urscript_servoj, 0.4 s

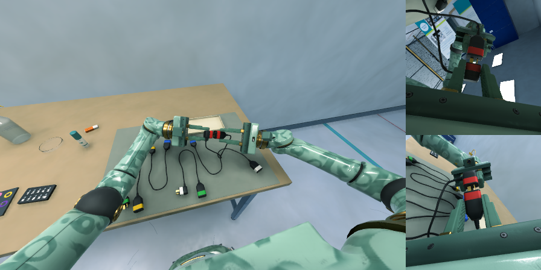R joints 14 60 -28 109 -38 39 -159, 457 -189 140, 43 90 -2, 60 -27 75, 29. L joints 52 -7 -31 50 -106 106 12, 473 -127 149, -42 -91 2, 61 -27 74, 27. Torso joints 330. Camera 145 -22 514, 65 -19 -73, -28 -96 0
servoj([0.2508, 1.0385, -0.4932, 1.9105, -0.6570, 0.6878, -2.7751]) # right
rq_move(188) # right
servoj([0.9143, -0.1215, -0.5366, 0.8740, -1.8427, 1.8428, 0.2038]) # left
rq_move(193) # left
set_torso([0.330])

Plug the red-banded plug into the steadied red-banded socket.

rq_move(255) # right
servoj([0.9225, -0.1352, -0.5397, 0.8503, -1.8422, 1.8356, 0.1960]) # left
rq_move(252) # left
